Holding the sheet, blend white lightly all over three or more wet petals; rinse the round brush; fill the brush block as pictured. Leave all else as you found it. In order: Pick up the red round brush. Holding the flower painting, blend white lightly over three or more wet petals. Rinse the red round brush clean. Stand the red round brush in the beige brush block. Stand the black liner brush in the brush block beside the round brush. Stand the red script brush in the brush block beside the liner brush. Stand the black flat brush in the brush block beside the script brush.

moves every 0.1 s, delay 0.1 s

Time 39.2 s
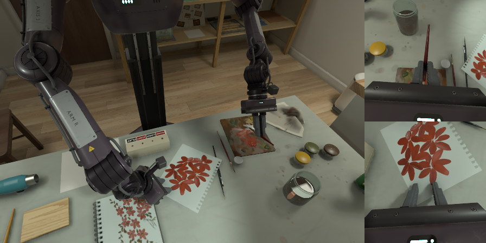C547 R491662325542585533562500422030e423564353 L576638362510571430401500485008e572571485

L520505513
L513505508
L506503504
hold
hold
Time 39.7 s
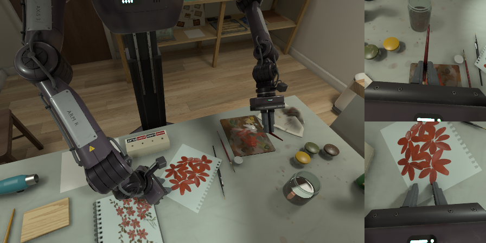C547 R491662325542584533562500422030e423564353 L585641367510571430401500485008e573566488

hold
hold
hold
L497499500
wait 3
L499507500
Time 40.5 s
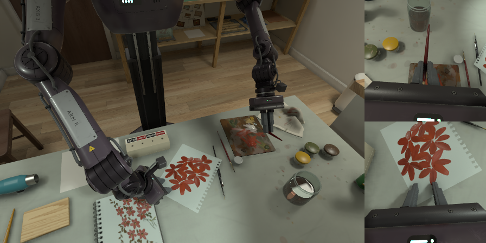C547 R491662325542584533562500422030e423564353 L584641367510571430401500485008e573566488

L499515499
L500513499
L500508500
L499504500
L499502500
